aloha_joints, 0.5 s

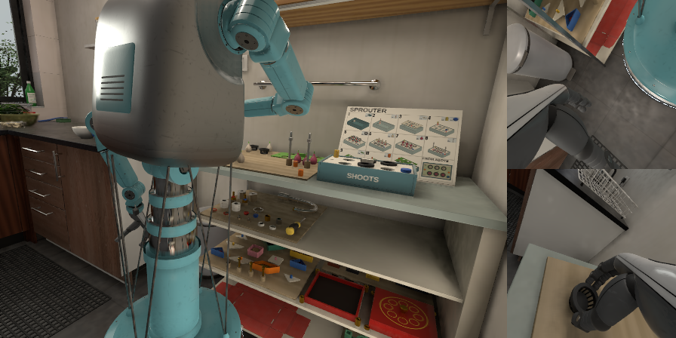R joints 69 0 -97 89 41 -50 33, 374 164 799, 0 1 -100, 39 92 0, 50, tips 15 13 124, 24 78 125, 6 79 125. L joints -17 27 -38 59 -10 -26 49, 28 340 444, -54 17 -83, -84 -1 54, 96, tips 15 12 123, 21 -106 124, 4 -106 125. Torso joints 292. Base. Camera -438 -659 1007, 76 61 -23, 63 -78 4
[-0.295, 0.480, -0.655, 1.026, -0.177, -0.447, 0.860, 1.00, 0.015, 0.012, 0.123, 0.021, -0.106, 0.124, 0.004, -0.106, 0.125, 1.197, 0.008, -1.689, 1.549, 0.723, -0.876, 0.573, 0.52, 0.015, 0.013, 0.124, 0.024, 0.078, 0.125, 0.006, 0.079, 0.125, 0.292, 0.000, 0.000, 0.000]

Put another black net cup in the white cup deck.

[-0.295, 0.480, -0.655, 1.027, -0.177, -0.447, 0.860, 1.00, 0.015, 0.012, 0.123, 0.021, -0.106, 0.124, 0.004, -0.106, 0.125, 1.217, 0.014, -1.673, 1.581, 0.739, -0.905, 0.579, 0.34, 0.016, 0.027, 0.123, 0.023, 0.072, 0.125, 0.006, 0.072, 0.124, 0.292, 0.000, 0.000, 0.000]
